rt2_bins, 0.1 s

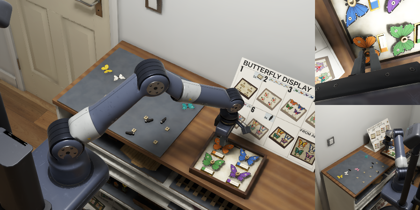R 496 -391 63, 0 0 -100, -100 -6 0, 14. Base. Camera -619 -777 1443, 59 37 -72, 55 -83 3

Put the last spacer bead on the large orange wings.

0 128 128 127 128 128 128 255 128 128 128
